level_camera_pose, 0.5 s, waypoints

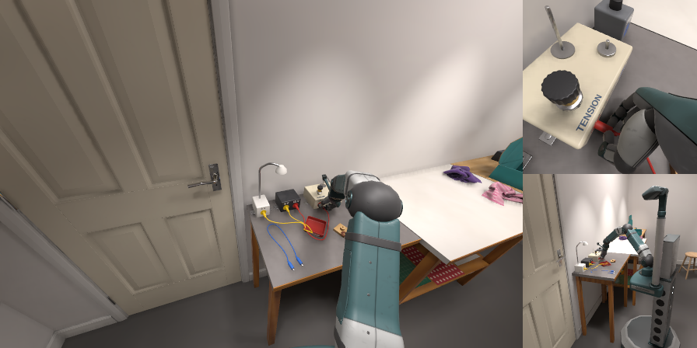R 313 643 666, -52 82 22, 85 48 23, 0, tips 16 36 106, 18 56 108, 6 45 63. Base. Camera 664, 0 54 84, 100 0 0
R578661416448582522585548523000t500500500i500500500m500500500 B500500500

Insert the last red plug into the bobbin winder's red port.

R579661416448583522585547524000t504521487i505479484 B500500501
